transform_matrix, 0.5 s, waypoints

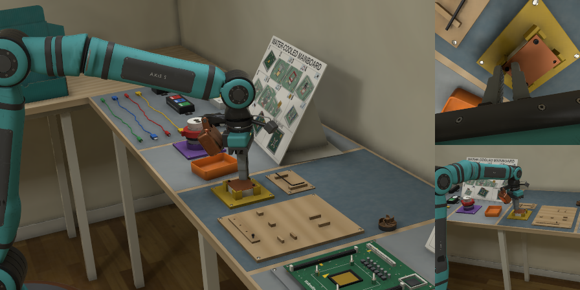R 571 437 35, 0 1 -100, 43 -90 0, 13. Camera 1596 -920 763, -59 73 -35, 79 60 -8
matrix: 0.903 0.429 0.000 0.571 0.429 -0.903 0.005 0.437 0.002 -0.005 -1.000 0.035; gripper: 0.013

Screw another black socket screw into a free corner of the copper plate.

matrix: 1.000 0.031 0.001 0.572 0.031 -1.000 0.003 0.438 0.001 -0.003 -1.000 0.035; gripper: 0.000
